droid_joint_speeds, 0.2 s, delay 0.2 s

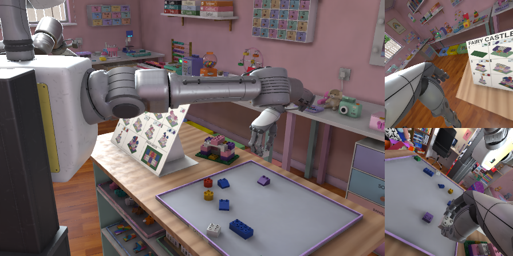R joints 42 86 -63 56 -59 104 26, 434 -628 112, 0 0 -100, -65 76 0, 25, tips 15 29 134, 26 70 135, 5 70 135, -11 46 60. L joints 77 55 -56 137 62 -102 92, 552 107 315, 0 0 -100, -100 0 0, 104, tips 9 10 133, 25 -112 135, 6 -113 135, -11 -113 131. Torso joints 714. Base. Camera -726 -490 634, 93 10 -36, 10 -99 0

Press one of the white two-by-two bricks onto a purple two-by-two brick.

[0.40, -0.38, -0.02, -0.12, -0.19, 0.19, 0.12, 0.90, -0.006, 0.001, 0.002, 0.000, 0.000, 0.000, 0.000, 0.000, 0.000, 0.000, 0.000, 0.000, 0.00, 0.00, 0.00, 0.00, 0.00, 0.00, 0.00, 0.00, 0.000, 0.000, 0.000, 0.000, 0.000, 0.000, 0.000, 0.000, 0.000, 0.000, 0.000, 0.000, 0.000, 0.000, 0.000, 0.00]
